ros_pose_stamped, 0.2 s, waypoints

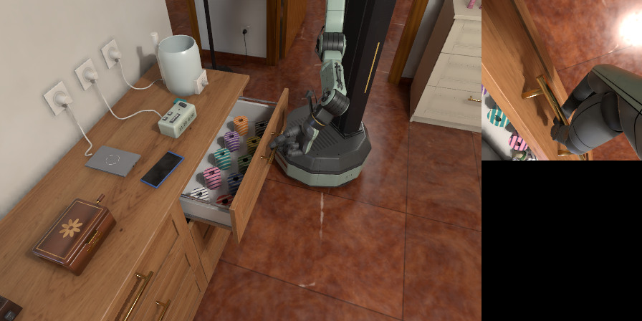R 589 433 151, 93 -25 -26, -25 7 -97, 0, tips 20 46 147, 23 62 147, 8 54 76, -14 52 67. Camera 998 1142 981, -24 -63 -74, -91 42 -6
pose: {position: {x: 0.5888, y: 0.4334, z: 0.1505}, orientation: {x: -0.483, y: 0.630, z: -0.483, w: 0.370}}
gripper: {position: 0.0000}
thumb: {thumb_x: 0.0197, thumb_y: 0.0459, thumb_z: 0.1469}
index: {index_x: 0.0229, index_y: 0.0623, index_z: 0.1474}
middle: {middle_x: 0.0078, middle_y: 0.0538, middle_z: 0.0758}
ring: {ring_x: -0.0137, ring_y: 0.0517, ring_z: 0.0670}

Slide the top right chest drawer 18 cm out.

pose: {position: {x: 0.5883, y: 0.4344, z: 0.1508}, orientation: {x: -0.483, y: 0.630, z: -0.482, w: 0.370}}
thumb: {thumb_x: 0.0197, thumb_y: 0.0420, thumb_z: 0.1469}
index: {index_x: 0.0218, index_y: 0.0683, index_z: 0.1483}
middle: {middle_x: 0.0078, middle_y: 0.0538, middle_z: 0.0777}
ring: {ring_x: -0.0137, ring_y: 0.0506, ring_z: 0.0711}
